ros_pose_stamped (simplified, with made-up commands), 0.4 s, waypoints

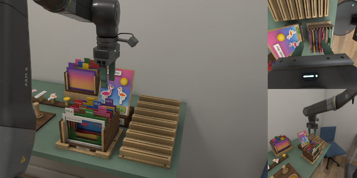R 549 -40 226, 0 0 -100, -100 5 -1, 60. Camera -144 -274 518, 90 18 -40, 22 -97 4
pose: {position: {x: 0.5489, y: -0.0402, z: 0.2262}, orientation: {x: -0.690, y: 0.724, z: -0.003, w: 0.000}}
gripper: {position: 0.0600}

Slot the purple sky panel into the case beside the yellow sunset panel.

pose: {position: {x: 0.5321, y: -0.0391, z: 0.2533}, orientation: {x: -0.690, y: 0.724, z: -0.002, w: -0.001}}
